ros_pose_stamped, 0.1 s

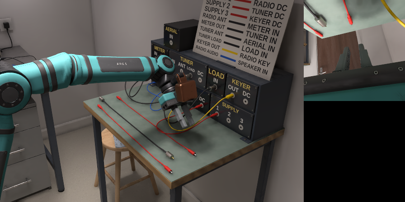R 783 -228 113, -13 -72 -68, 98 -18 0, 22. Camera 15 -841 688, 62 64 -45, 72 -70 -1
pose: {position: {x: 0.7826, y: -0.2280, z: 0.1127}, orientation: {x: 0.705, y: 0.587, z: -0.305, w: 0.255}}
gripper: {position: 0.0223}

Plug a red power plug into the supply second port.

pose: {position: {x: 0.7792, y: -0.2459, z: 0.0619}, orientation: {x: 0.705, y: 0.588, z: -0.305, w: 0.255}}
